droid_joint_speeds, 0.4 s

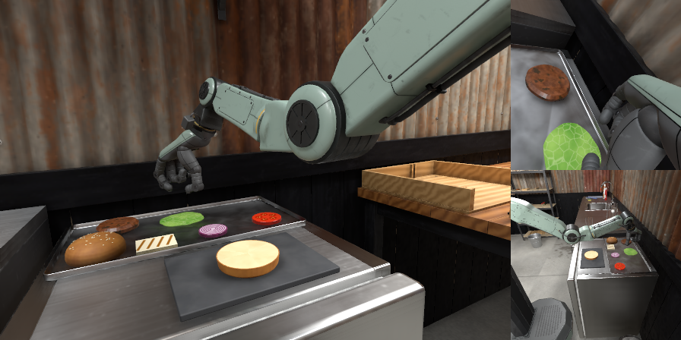R joints -2 49 59 18 -76 -29, 842 106 75, 0 0 -100, 85 53 0, 29, tips 22 23 128, 22 90 130, 8 52 90, -14 49 80. Torso joints 607. Camera 140 284 240, 86 -49 -16, -50 -86 -4

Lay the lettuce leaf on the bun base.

[0.00, -0.06, -0.22, 0.03, 0.26, -0.09, 0.74, 0.000, 0.000, 0.000, 0.000, 0.000, 0.000, 0.000, 0.000, 0.000, 0.000, 0.000, 0.000, 0.000]
